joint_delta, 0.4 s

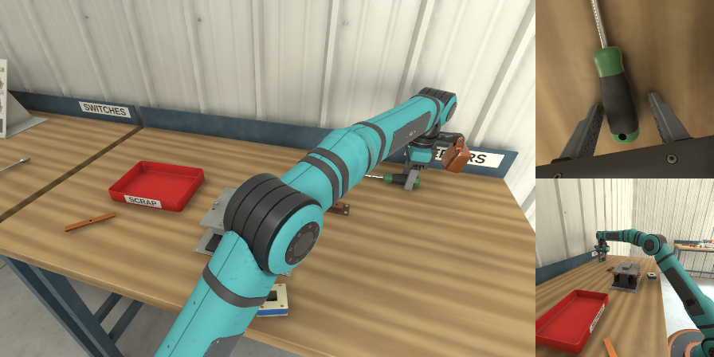R joints 28 39 53 0 88 60, 915 -446 16, 0 0 -100, 100 5 0, 56. Base. Camera 146 -290 515, 76 28 -59, 34 -94 -2

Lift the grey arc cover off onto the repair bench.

R499494479500527501500 B500500500
